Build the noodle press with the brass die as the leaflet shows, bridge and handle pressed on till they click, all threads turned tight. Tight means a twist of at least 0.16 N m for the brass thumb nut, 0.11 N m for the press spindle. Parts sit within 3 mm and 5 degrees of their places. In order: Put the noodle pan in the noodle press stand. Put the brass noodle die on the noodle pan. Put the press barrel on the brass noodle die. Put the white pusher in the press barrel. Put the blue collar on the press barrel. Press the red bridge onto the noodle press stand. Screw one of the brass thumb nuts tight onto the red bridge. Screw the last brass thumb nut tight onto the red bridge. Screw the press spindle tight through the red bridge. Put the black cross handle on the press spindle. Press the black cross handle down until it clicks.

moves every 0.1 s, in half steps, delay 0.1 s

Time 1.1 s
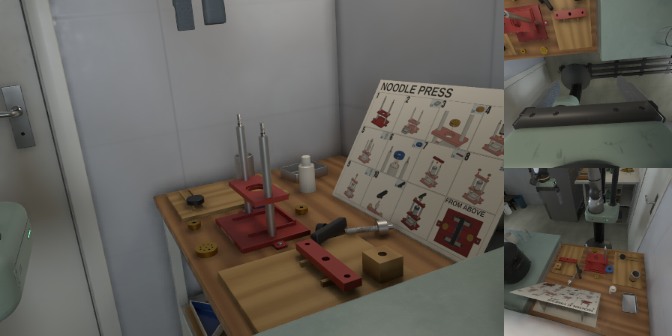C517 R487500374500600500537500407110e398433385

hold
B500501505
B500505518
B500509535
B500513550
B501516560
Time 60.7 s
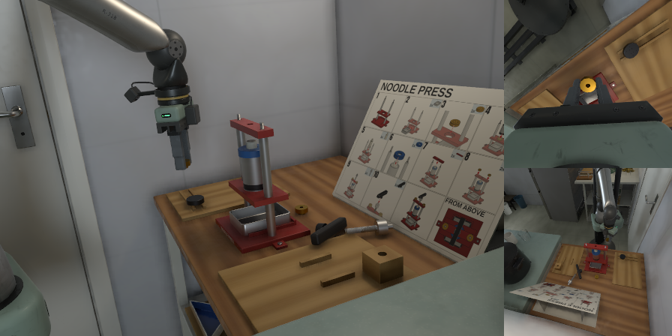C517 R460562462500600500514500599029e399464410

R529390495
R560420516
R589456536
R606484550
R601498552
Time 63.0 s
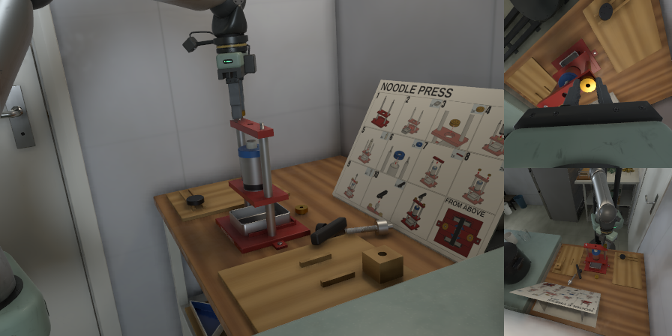C517 R491544475500600500513500599029e422475417

R500504500500590500500
R500504500500604500500
R500504500500610500500
R500504500500610500500
R502504501500612500500
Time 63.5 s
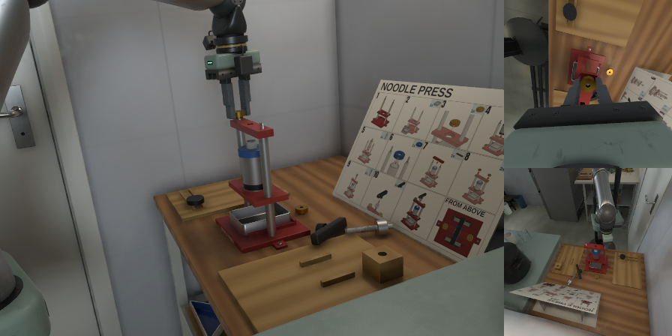C517 R491544474500600500583500555029e419474420

R502504501500612500500
R502504501500610500500
R502504501500610500500
R502504501499612502500
R502504501499612502500
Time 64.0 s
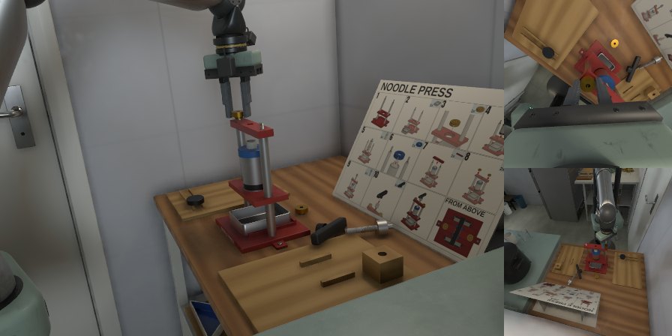C517 R491544474500600500589500455029e416473424

R502504501500610500500
R502504501500610500500
R502504501500612500500
R502504501500612500500
R502504501500610500500
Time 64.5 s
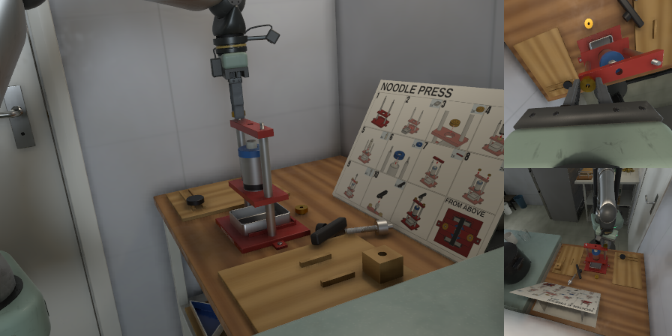C517 R490544475500600500505500400029e414473428

R503504499500610500500
R503504499500612500500
R503504499500612500500
R503504499500612500500
R503504499500608500500
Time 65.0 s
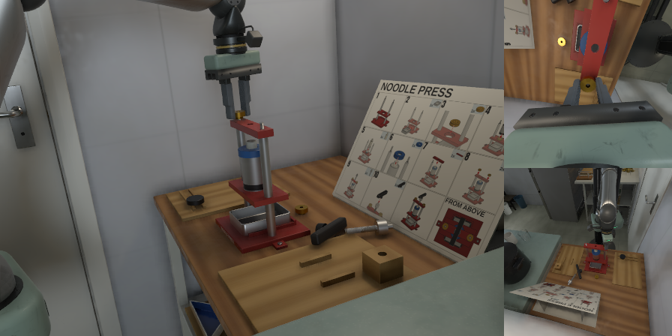C517 R490544475500600500415500447029e412473432

R503504499500596500500
R503504499500580500513
R503504499500546500500
R500504500500516500500
hold
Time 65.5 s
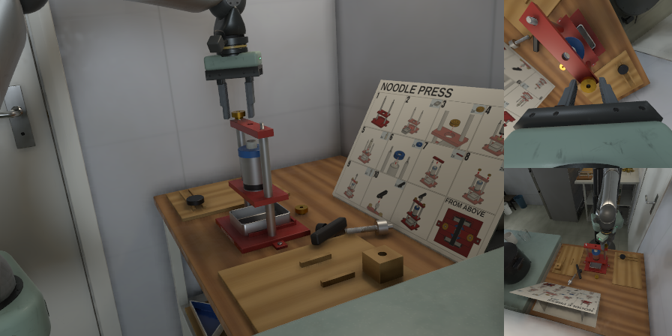C517 R491545475500600500402500521042e410474435

R500498500500494500500
R502498501500468500500
R500496500500438500500
R500496500500414500500
R500500500500398500500
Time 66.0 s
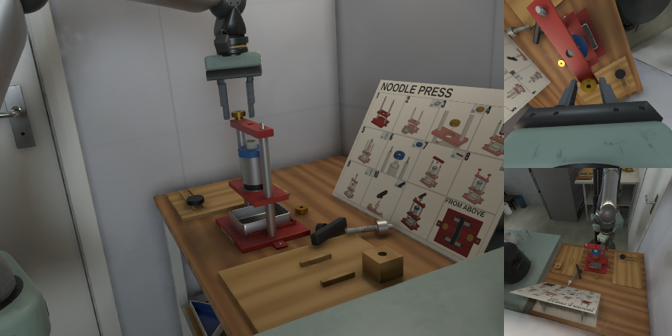C517 R491545475500600500400500498042e411474434

R500502500500394500500
R500500500500394500500
R500500500500394500500
R500500500500392500500
R500500500500392500500
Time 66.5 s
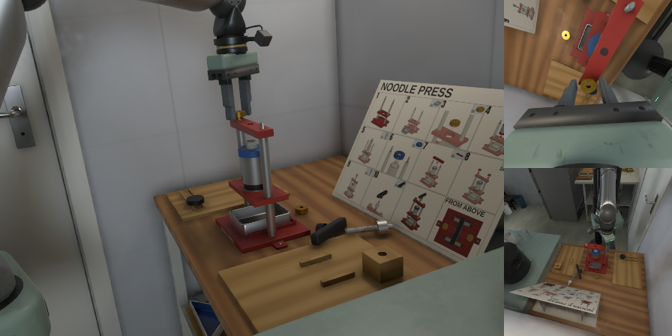C517 R491544475500600500448500415042e413473430

R500500500500394500500
R500500500500394500500
R500500500500392500500
R500500500500392500500
R500500500500394500500
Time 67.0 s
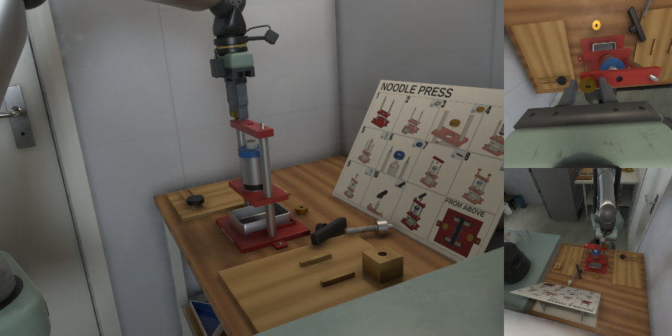C517 R491544475500600500547500412042e415473427

R500500500500394500500
R500500500500392500500
R500500500500392500500
R500500500500394500500
R500500500500394500500e513502481
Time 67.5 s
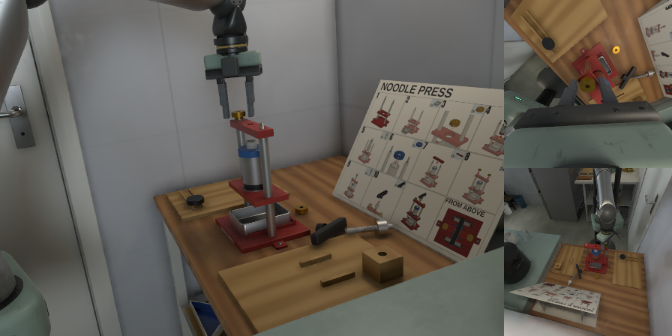C517 R491544475500600500600500496042e417473423

R500500500500394500500
R501502498500394500500
R500500500500396500500
R500500500500406500500
R500500500500424500460
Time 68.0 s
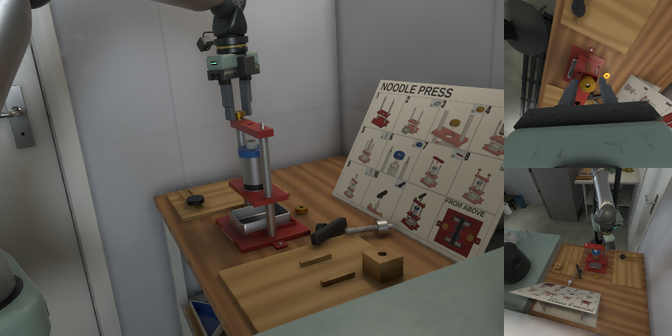C517 R491544474500600500556500583042e420474419

R498500499502456501460
R500500500502486501464
hold
hold
hold
R500500500500532500500
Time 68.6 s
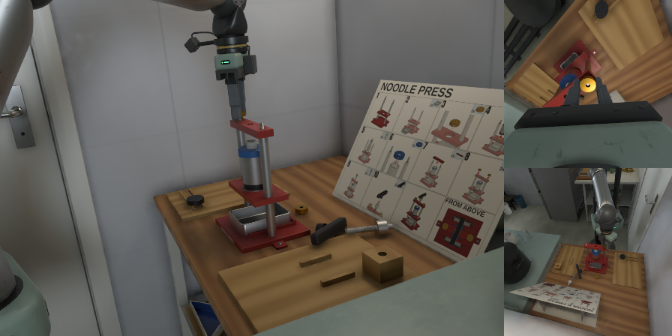C517 R491544474500600500522500597028e421474417

R500500500500568500500
R500500500500588500500
R500500500500600500500
R499500502500606500500
R499500502500608500500
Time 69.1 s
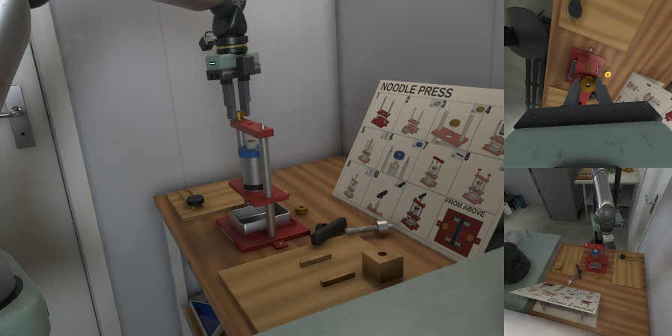C517 R491544474500600500576500565028e419474420

R499500502500608500500
R501500503500606500500
R501500503500606500500
R501500503500608500500
R502500501500608500500
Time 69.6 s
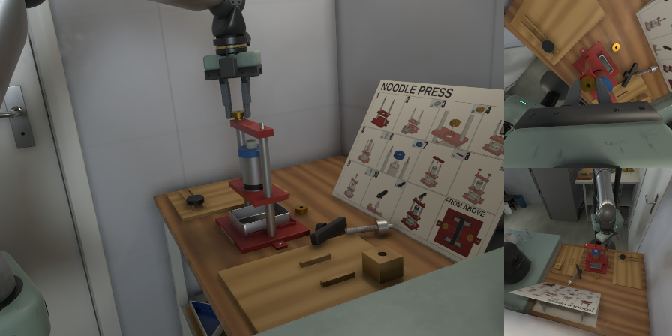C517 R490545474500600500595500468028e417473424

R502500501500606500500
R504500501500606500500
R504500501500608500500
R504500501500608500500
R504500501500608500500
